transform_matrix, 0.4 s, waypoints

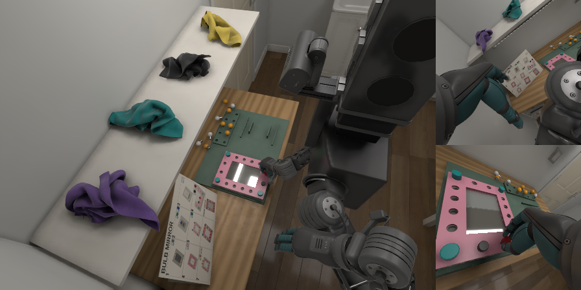R 252 -40 70, 0 0 -100, 79 -61 0, 14, tips 16 32 124, 24 60 126, 6 62 125, -10 43 56. L 72 374 574, 0 0 -100, -100 0 0, 96, tips 15 12 123, 21 -106 124, 4 -106 125, -13 -107 122. Base. Camera 159 537 1250, 28 -47 -84, -93 -36 -11
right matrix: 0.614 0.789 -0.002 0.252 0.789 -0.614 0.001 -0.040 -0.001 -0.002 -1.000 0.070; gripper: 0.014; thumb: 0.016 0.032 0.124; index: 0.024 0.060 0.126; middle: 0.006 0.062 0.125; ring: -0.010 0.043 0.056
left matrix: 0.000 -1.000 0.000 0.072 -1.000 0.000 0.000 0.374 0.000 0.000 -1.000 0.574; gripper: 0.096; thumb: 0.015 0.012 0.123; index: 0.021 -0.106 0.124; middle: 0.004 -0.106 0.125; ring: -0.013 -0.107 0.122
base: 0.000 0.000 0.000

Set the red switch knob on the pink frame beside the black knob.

right matrix: 0.613 0.790 -0.003 0.252 0.790 -0.613 0.001 -0.039 -0.001 -0.003 -1.000 0.066; gripper: 0.000; thumb: 0.017 0.044 0.122; index: 0.023 0.054 0.123; middle: 0.006 0.056 0.123; ring: -0.010 0.042 0.056
